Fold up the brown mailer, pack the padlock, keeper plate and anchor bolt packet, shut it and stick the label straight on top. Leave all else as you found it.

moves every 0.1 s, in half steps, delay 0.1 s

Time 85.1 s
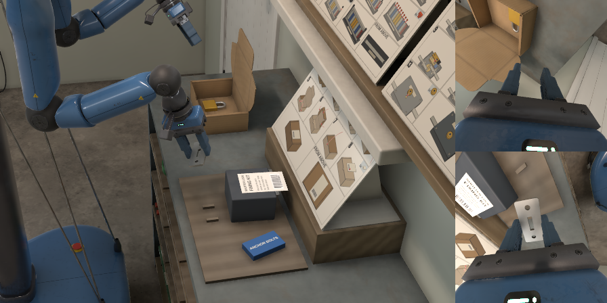C536 R487753597539592508410537522040e389727598 L480745730558575469481550585041e381727708

R507496581515534495500
R513498594515536505500
R515500596514538509500
R514500598514538509500
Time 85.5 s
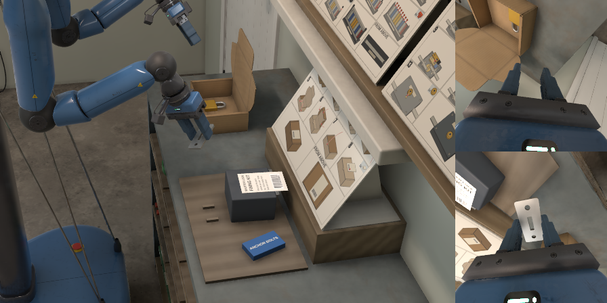C536 R488752614542591506418534546040e389727596 L480745730558575469481550585041e381727708

R512500598516536510500
R510498599516538510500
R510498597514538509500
R513498596514538509500
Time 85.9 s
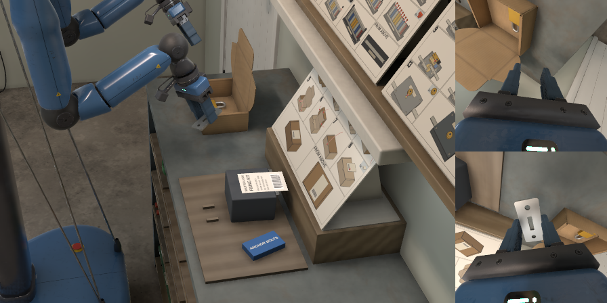C536 R491753636537593504434523571040e401727600 L480745730558575469481550585041e381727708

R513500594516540510500
R514504592516540510500
R517514591512536515500
R519524590507532522500
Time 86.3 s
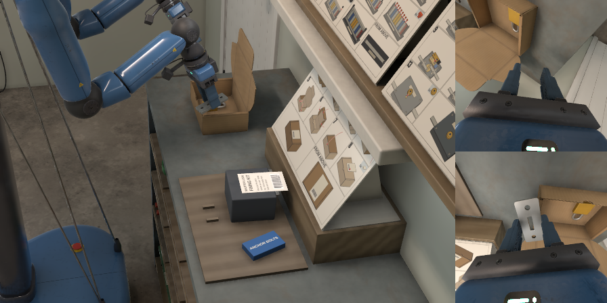C536 R495755659528596503460509591040e417724613 L480745730558575469481550585041e381727708

R524530589506530525500
R524532581506530525500
R515518548503520516500
R504504514
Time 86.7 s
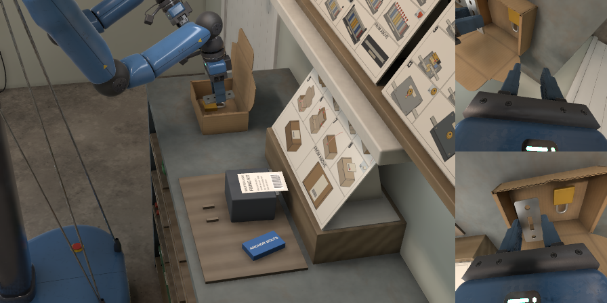C536 R499761676512599501479501598040e431716625 L480745731558575469481550585041e381727708

R499498497502500501500
hold
hold
hold
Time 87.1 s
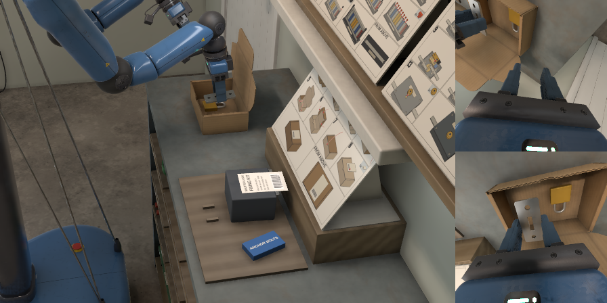C536 R499761676512599502479500598040e431716625 L480745730558575469481550585041e381727708

R504542501499500510500
R506580502498500518500
R506576502497500516500
R504558501499498510500
